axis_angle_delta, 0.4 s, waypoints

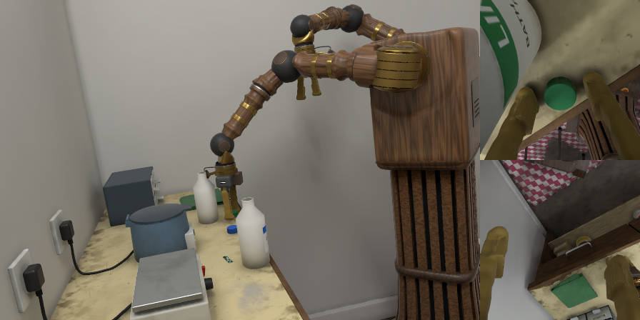R 358 70 333, 0 0 -100, 0 100 0, 100. L 524 340 18, 0 0 -100, 34 -94 0, 49. Camera -245 1298 417, 58 -79 -19, -81 -57 -13

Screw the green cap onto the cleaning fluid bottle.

right position: 0.0 0.0 0.0; rotation: 0.51 -0.85 0.10 0.1
left position: -0.1 0.0 0.1; rotation: -0.65 0.55 -0.53 0.1; gripper: 0.0
